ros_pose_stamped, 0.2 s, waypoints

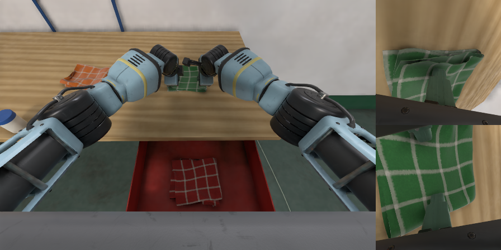R 777 -54 818, 58 17 -80, 81 2 59, 0. L 777 49 818, 58 -15 -80, 81 -1 58, 0. Base. Head 0 55. Camera 193 0 1276, 57 0 -82, 0 -100 0
right_pose: {position: {x: 0.7767, y: -0.0540, z: 0.8183}, orientation: {x: 0.643, y: 0.697, z: 0.272, w: 0.162}}
right_gripper: {position: 0.0000}
left_pose: {position: {x: 0.7766, y: 0.0485, z: 0.8183}, orientation: {x: 0.692, y: 0.650, z: 0.165, w: 0.267}}
left_gripper: {position: 0.0000}
base: {forward: 0.0000, left: 0.0000, turn_left: 0.000}
head: {pan: 0.000, tilt: 0.960}

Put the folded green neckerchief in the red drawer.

right_pose: {position: {x: 0.7752, y: -0.0545, z: 0.8158}, orientation: {x: 0.644, y: 0.697, z: 0.271, w: 0.161}}
right_gripper: {position: 0.0003}
left_pose: {position: {x: 0.7741, y: 0.0485, z: 0.8148}, orientation: {x: 0.693, y: 0.651, z: 0.163, w: 0.265}}
left_gripper: {position: 0.0003}
